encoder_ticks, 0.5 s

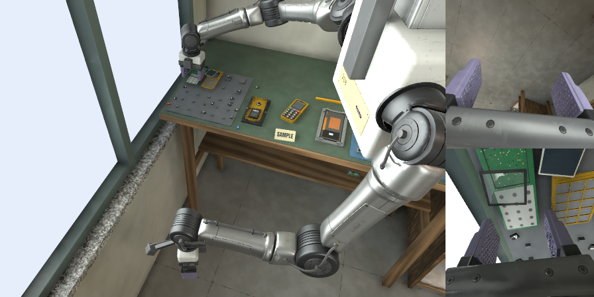R joints 42 60 -57 69 73 -73 -64, 502 -554 904, 0 0 -100, -93 36 0, 61. L joints 17 7 -14 82 11 -97 13, 499 202 815, 0 0 -100, 0 -100 0, 94. Torso joints 468. Base. Camera 433 661 1787, -3 -67 -74, -100 4 1
2527,2734,1399,2829,2881,1223,1315,61,2244,2125,1885,2977,2169,946,2197,94,468,0,0,2048

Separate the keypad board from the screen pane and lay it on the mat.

2518,2719,1397,2804,2876,1240,1307,61,2244,2125,1885,2977,2168,946,2197,94,468,0,0,2048
